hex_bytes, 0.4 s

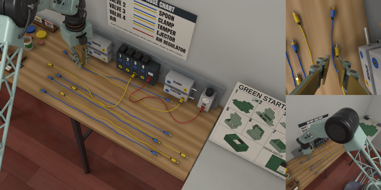R -239 1198 1033, 0 100 0, 79 0 61, 22. Base. Camera 2098, 4 82 57, 100 -5 0

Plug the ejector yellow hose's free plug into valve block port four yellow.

8B67FC7B28037FB341DFF800800800
